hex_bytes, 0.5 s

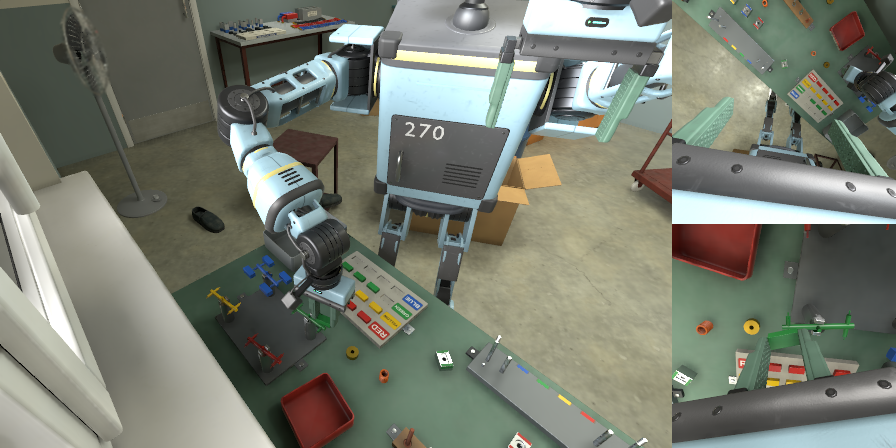R -19 629 453, 0 100 0, -88 0 47, 33. L 246 171 392, 0 100 1, -96 0 29, 110. Base. Camera 1509, 0 64 77, 100 -1 0

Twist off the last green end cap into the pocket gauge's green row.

2FE5FA90A7F0802ADAFFF800800800800800800000800800800
